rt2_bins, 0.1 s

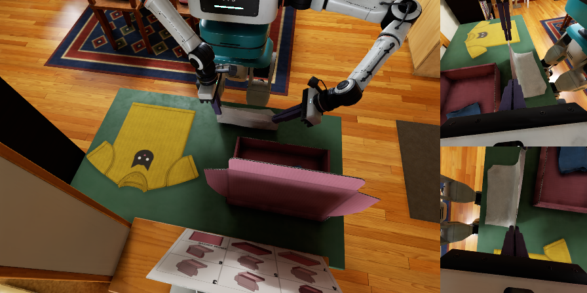R 402 7 125, 0 14 -99, 100 0 0, 2. L 401 227 126, 0 -71 -70, -100 0 1, 2. Base. Camera 968 180 903, -46 -15 -87, -22 97 -5

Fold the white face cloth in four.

0 134 128 123 128 128 128 255 135 128 123 128 128 128 255 128 128 128
